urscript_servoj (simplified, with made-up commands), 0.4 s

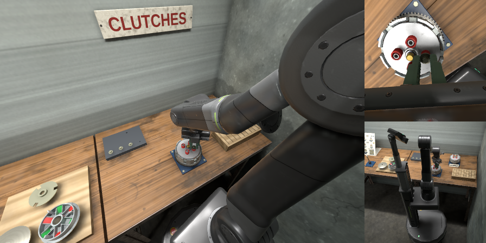R joints -85 13 113 0 53 42, 154 304 965, 0 1 -100, 68 -74 0, 16. Torso joints 432. Base. Head 50 45. Camera -118 64 1476, 46 54 -71, 77 -64 0
servoj([-1.4769, 0.2295, 1.9785, -0.0038, 0.9273, 0.7376])
rq_move(218)
set_torso([0.432])
set_base([0.000, 0.000, 0.0000])
set_head([0.8729, 0.7836])

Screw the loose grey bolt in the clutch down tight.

servoj([-1.4742, 0.2292, 1.9777, -0.0015, 0.9299, -0.0935])
